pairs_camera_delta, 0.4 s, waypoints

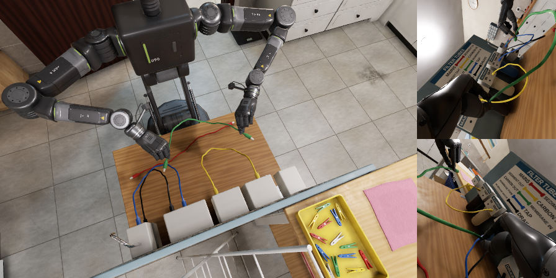R -171 68 879, 22 65 73, 85 23 -47, 0, tips 15 39 125, 16 55 127, 7 45 63, -10 43 56, -22 42 51. L 143 -37 931, 6 91 40, 51 -37 78, 0, tips 14 -38 125, 16 -54 126, 6 -45 62, -10 -43 56, -22 -42 51. Base. Camera 1048, 2 -38 -93

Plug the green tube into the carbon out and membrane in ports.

R: position x=+64 y=+55 z=-20 rotation rx=-10.2 ry=+5.6 rz=-25.6 thumb thumb_x=+5 thumb_y=+41 thumb_z=-23 index index_x=+10 index_y=-43 index_z=-27 middle middle_x=+0 middle_y=-1 middle_z=+1 ring ring_x=+0 ring_y=+0 ring_z=+0 little little_x=+0 little_y=+0 little_z=+0 | L: position x=-20 y=+81 z=-36 rotation rx=-0.4 ry=+10.1 rz=+24.2 grip=+1 thumb thumb_x=+6 thumb_y=-39 thumb_z=-22 index index_x=+9 index_y=+43 index_z=-27 middle middle_x=+0 middle_y=+0 middle_z=+1 ring ring_x=+0 ring_y=+0 ring_z=+0 little little_x=+0 little_y=+0 little_z=+0 | base forward=+0 left=+0 turn_left=+0.0
